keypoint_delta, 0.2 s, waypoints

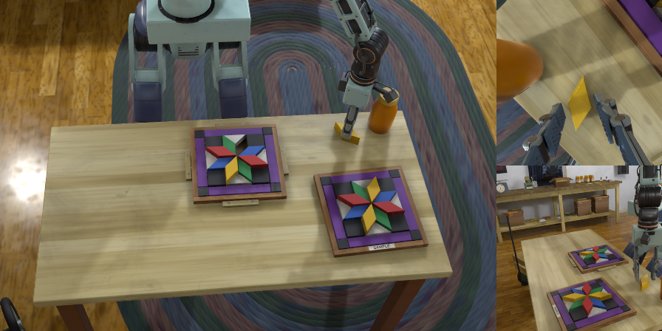R 325 1280 1055, 0 100 0, -33 0 -94, 45. Base. Camera 1334, 4 81 58, 100 -4 0

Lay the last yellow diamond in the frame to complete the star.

R500506500 B500500500
